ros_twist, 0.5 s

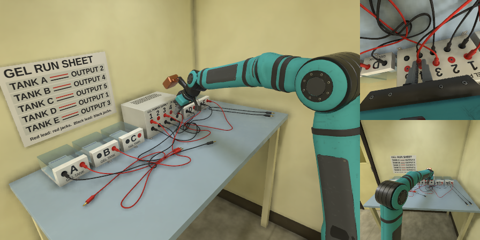R 797 -405 97, 62 -13 -77, 21 98 0, 11. Camera 259 506 505, 46 -80 -40, -88 -47 -7

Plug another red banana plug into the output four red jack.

twist: {linear: {x: 0.043, y: -0.011, z: -0.003}, angular: {x: -0.01, y: 0.00, z: 0.00}}
gripper: {position: 0.000}
